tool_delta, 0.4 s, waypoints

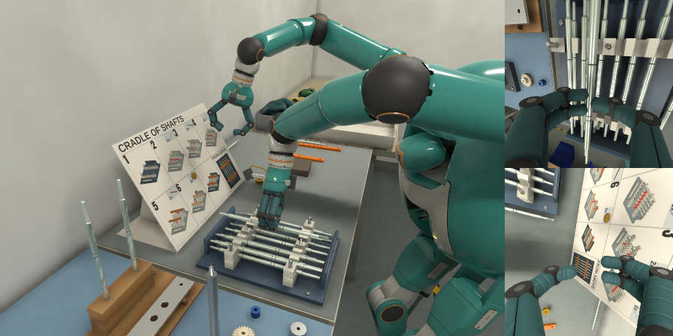R -71 330 920, -29 96 -4, -95 -28 13, 31, tips 0 -24 129, 12 23 131, -12 24 130. L 48 465 641, -11 95 -29, 37 31 88, 2, tips 0 11 129, 12 -9 130, -12 -8 130. Base. Camera 554, 0 43 90, 100 -1 0

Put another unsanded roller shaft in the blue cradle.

R500500500500500500501i500500500m500499500 L499509531500500500498t500484488i500514491m500514491 B500500500
